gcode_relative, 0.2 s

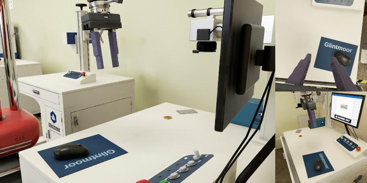R 517 305 293, 18 1 -98, 3 -100 -1, 53. Camera 1183 -173 393, -72 66 -23, 68 74 0

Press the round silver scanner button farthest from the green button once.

G91 G1 X44.6 Y-1.4 Z-14.1 A0.2 B-3.0 C0.4 S12.5
